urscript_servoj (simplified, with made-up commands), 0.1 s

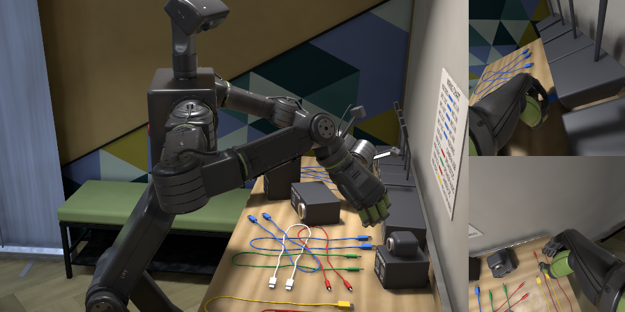R joints 93 96 -82 126 -108 71 -82, 414 -391 292, 29 46 -84, 60 -77 -21, 19, tips 15 30 124, 21 64 125, 4 64 125, -12 65 122, -27 67 109. L joints 68 20 -89 56 -141 87 -48, 621 251 31, 21 -1 -98, -12 -99 -1, 0, tips 14 -43 105, 19 -56 108, 7 -45 62, -10 -42 56, -22 -42 51. Torso joints 460. Base. Camera 72 -1409 794, 5 94 -35, 100 -5 0
right: servoj([1.6290, 1.6716, -1.4322, 2.1967, -1.8805, 1.2448, -1.4255])
right: rq_move(204)
right: set_thumb([0.015, 0.030, 0.124])
right: set_index([0.021, 0.064, 0.125])
right: set_middle([0.004, 0.064, 0.125])
right: set_ring([-0.012, 0.065, 0.122])
right: set_little([-0.027, 0.067, 0.109])
left: servoj([1.1914, 0.3477, -1.5594, 0.9810, -2.4665, 1.5129, -0.8384])
left: rq_move(255)
left: set_thumb([0.014, -0.043, 0.105])
left: set_index([0.019, -0.056, 0.108])
left: set_middle([0.007, -0.045, 0.062])
left: set_ring([-0.010, -0.042, 0.056])
left: set_little([-0.022, -0.042, 0.051])
set_torso([0.460])
set_base([0.000, 0.000, 0.0000])

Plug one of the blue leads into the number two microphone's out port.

right: servoj([1.6271, 1.6674, -1.4345, 2.1895, -1.8808, 1.2418, -1.4277])
right: rq_move(202)
right: set_thumb([0.015, 0.030, 0.125])
right: set_little([-0.028, 0.067, 0.109])
left: servoj([1.2067, 0.2894, -1.5546, 0.8895, -2.4678, 1.4890, -0.8613])
left: set_thumb([0.023, -0.068, 0.081])
left: set_index([0.027, -0.025, 0.081])
left: set_middle([0.007, -0.044, 0.063])
left: set_ring([-0.010, -0.043, 0.056])
set_base([0.000, 0.000, -0.0002])
